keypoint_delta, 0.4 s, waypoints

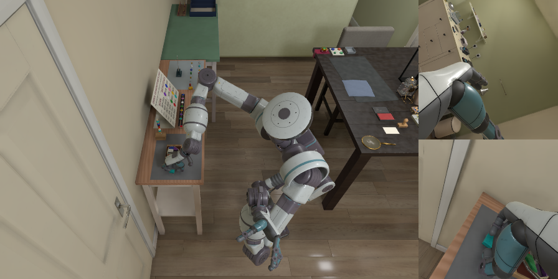R -230 1421 971, -4 100 0, -100 -4 4, 19, tips 24 30 133, 25 86 135, 9 54 92. L 165 1016 343, -59 -17 -79, -78 -11 61, 119, tips 21 13 152, 30 -130 154, 6 -130 154. Base. Camera 1434, 0 76 65, 100 1 0

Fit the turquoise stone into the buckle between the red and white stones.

R497504502t500500500i500500500m500500500 L500500500 B500500500
